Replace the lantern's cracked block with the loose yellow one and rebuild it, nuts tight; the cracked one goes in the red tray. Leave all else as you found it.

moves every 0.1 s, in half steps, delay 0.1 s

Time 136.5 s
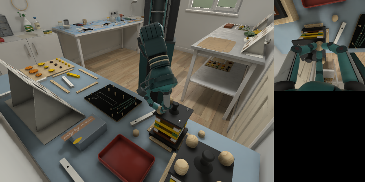C536 R525585345512599501464503593017t500483653i514508652m485509653e523551421

R500506500486386497500t500502499m504498500
R500506500486388497500t500504498m505497499
R500500500491412497500t500505498i497498498m506497498
R498492499496456499500
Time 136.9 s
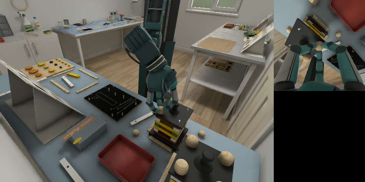C536 R525585345512599501412510546018t500482653i515509654m485508653e518546412

R497488497503512499500t500501500i497498497m500500499
R497492497508566501500t500500501i497498497
R499496502512600502500i500500499m497502500
R503498503512610502500i501501500m498501500
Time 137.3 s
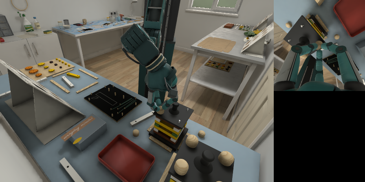C536 R524583345512599502409510540013t500485652i512507652m487507652e518546412

R502500501512612502500i502501502
R502500501512610502500i501501501
R503504499508586501500m501500501
R503514499504542501500
